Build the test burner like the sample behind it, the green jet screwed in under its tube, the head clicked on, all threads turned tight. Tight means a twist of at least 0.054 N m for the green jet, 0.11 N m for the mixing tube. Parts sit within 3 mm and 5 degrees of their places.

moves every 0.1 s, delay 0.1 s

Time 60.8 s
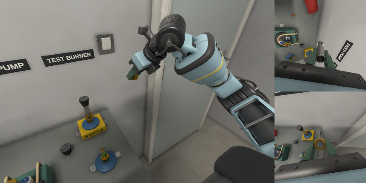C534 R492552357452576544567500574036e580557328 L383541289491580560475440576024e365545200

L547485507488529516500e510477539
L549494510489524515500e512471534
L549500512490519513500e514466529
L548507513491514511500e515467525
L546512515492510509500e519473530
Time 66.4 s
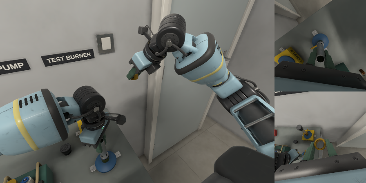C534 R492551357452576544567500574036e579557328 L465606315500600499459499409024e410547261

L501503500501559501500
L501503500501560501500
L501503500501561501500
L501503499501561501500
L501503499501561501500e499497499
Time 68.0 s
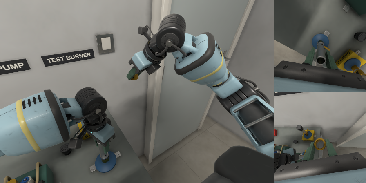C534 R492551357452576544567500574036e580557328 L466607315500600500420500560034e411546261

L499499499500470500500
L499500498500451500500
L499500499500444499500
L500500500500443499500
L500500500500443499500
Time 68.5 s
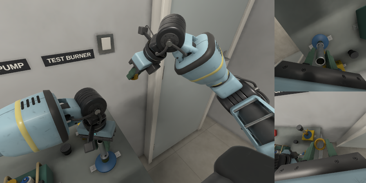C534 R492551357452576544567500574036e579557328 L466607315500600500400500503034e410546261

L501500500500442500500
L500500500500442500500
L500500500500443499500
L500500500500443499500
L500500500500443499500
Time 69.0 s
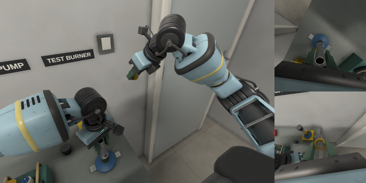C534 R492552357452576544567500574036e579557328 L466607315500600500458500409034e410547261

L500500500500443499500
L500500500500443500500e499496499
L500499500500443500500
L501499500501442500500
L500500499500442499500
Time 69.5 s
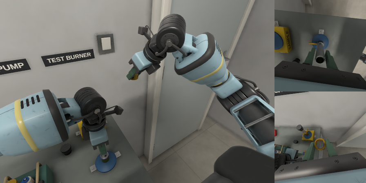C534 R492552357452576544567500574036e579557328 L466606315500600500559500419034e410546261

L500500500500443499500
L499500500500443499500
L500500500500442500500
L500500500500442500500
L501500500500443499500
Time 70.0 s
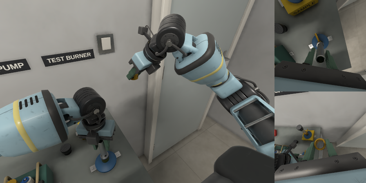C534 R492552357452576544567500574036e580557328 L466606315500600500599500513034e410547261

L500500500500443499500
L500500500500443500500
L500499500500443500500
L500499500500443499500
L500500500500443499500
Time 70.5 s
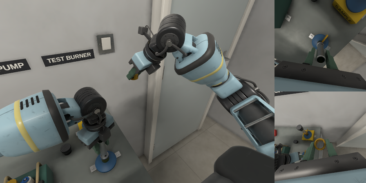C534 R492552357452576544567500574036e579557328 L466606315500600500537500593034e410547261

L500501500500443499500
L500500500500446500466
L500499500500466500500
L500499500500488500500
hold
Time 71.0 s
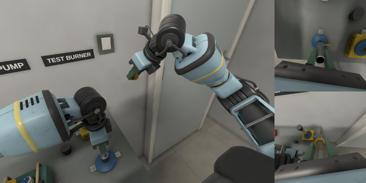C534 R492552357452576544567500574036e580557328 L466606315500600499457501590024e410548261

L500500499501504500500
L500500499501524500500
L501500499501545500500
L501500499501556501500
L501500499501558501500
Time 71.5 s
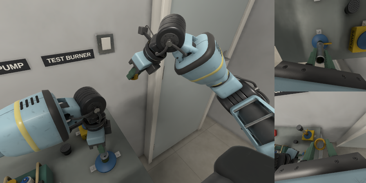C534 R492552357452576544567500574036e580557328 L466606315500600499498501600024e411548261

L500500499501558501500
L500500499501559501500
L500500499501559501500
L500500499501558501500
L500500499501558501500
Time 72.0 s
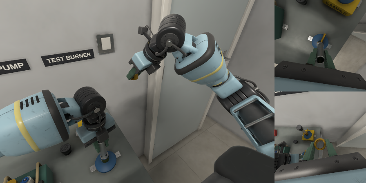C534 R492552357452576544567500574036e579557328 L466606315500600499586500551024e411547261

L500500499501559501500
L500500499501559501500e499495499
L500500498501559501500
L500500498501558501500
L500500499501558501500
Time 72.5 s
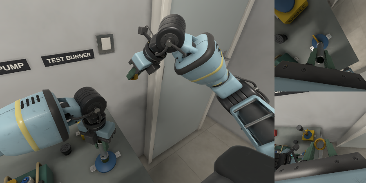C534 R491552357452576544567500574036e579557328 L466607315500600499591499458024e411547261

L500500499501559501500
L500500499501559501500
L500500499501559501500
L500500499501560501500
L500500499501561501500
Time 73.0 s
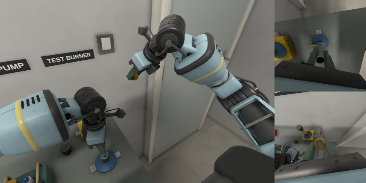C534 R491552357452576544567500574036e580557328 L466607315500600499497499400024e411547261

L500500499501561501500
L500500499501561501500
L500500499501561501500
L500500499501562501500
L500500499501562501500
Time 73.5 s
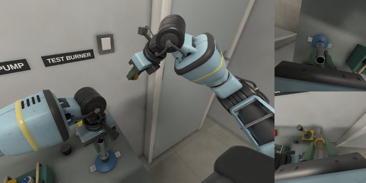C534 R491552357452576544567500574036e580557328 L466607315500600499409500458024e411547261

L500500499501561501500
L500500499501561501500
L500500499501554500500
L500500499502532500500
L500500499502512500500
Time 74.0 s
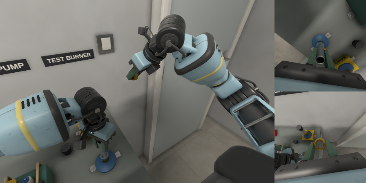C534 R491552357452576544567500574036e580557328 L465607315500600499417501556024e411547261

hold
hold
L500500499501500500510
hold
hold
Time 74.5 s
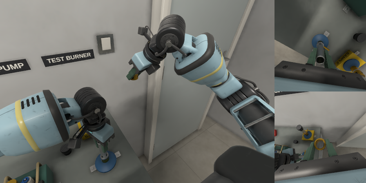C534 R491552357452576544567500574036e580557328 L465607315500600499419501559025e411547261

hold
L500500501501493500500
L500499501501471500500
L500499500500451500500
L500500500500442499500
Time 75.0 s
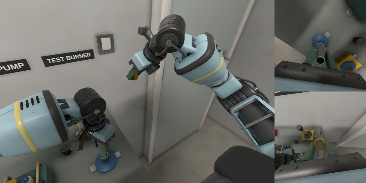C534 R491552357452576544567500574036e580557328 L465607315500600500410500543034e410547261

L501501500500440499500e500497500
L500500500500440499500
L500499500500440499500
L500500500500440499500
L500500500500440500500
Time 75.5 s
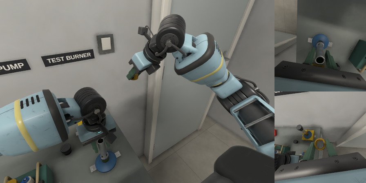C534 R491552357452576544567500574036e579557328 L466606315500600500420500439034e410546261

L500500500500440500500
L500500500500440499500
L500500499500440499500
L500500500500440499500
L500500500500440499500
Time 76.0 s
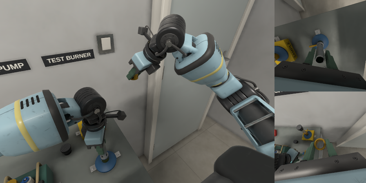C534 R491552357452576544567500574036e580557328 L466607315500600500519500402034e410547261

L500500500500440500500
L500500500500440500500
L500500500501440500500
L500500500501440499500
L500500500500440499500
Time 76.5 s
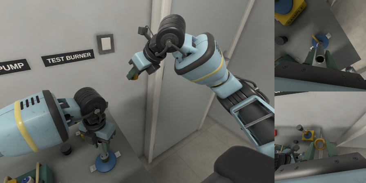C534 R491552357452576544567500574036e579557328 L465606315500600500599500485034e410547261

L500500500500440499500
L500500500500440499500
L500500500500440499500e500497500
L500500500500440499500
L500500500500440500500
